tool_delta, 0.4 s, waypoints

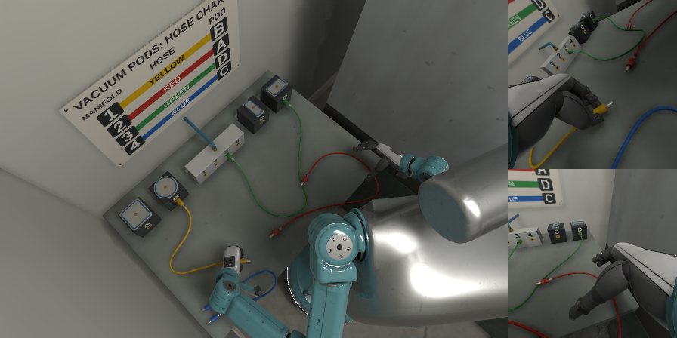R 373 1050 414, -62 77 -12, -18 1 98, 96, tips 15 -12 123, 21 106 124, 4 106 125. L -43 1139 104, 14 99 1, 13 0 -99, 9, tips 14 -32 124, 24 -57 126, 6 -56 125. Base. Camera 1181, 0 94 35, 100 -1 0

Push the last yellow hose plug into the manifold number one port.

R500500500 L502492478500516500491t502486496i499508498m499505497 B500500500
